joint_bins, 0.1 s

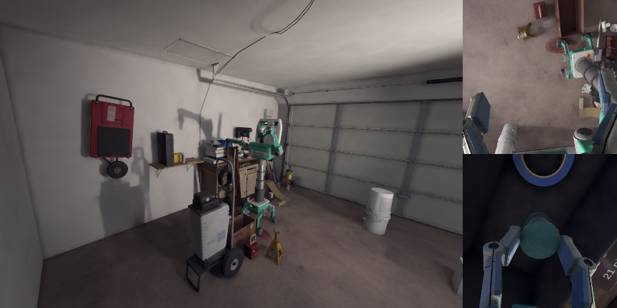R joints 87 129 97 51 80 94 -91, -181 -936 106, -15 -3 -99, -21 98 0, 46. L joints 155 -8 -39 63 22 -102 -30, 480 399 481, 0 0 -100, 0 -100 0, 116. Torso joints 410. Base. Camera 2217 1485 711, -70 -68 -20, -70 71 4

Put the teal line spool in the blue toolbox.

134 128 121 128 127 124 129 83 128 128 128 128 128 128 128 255 128 128 128 128
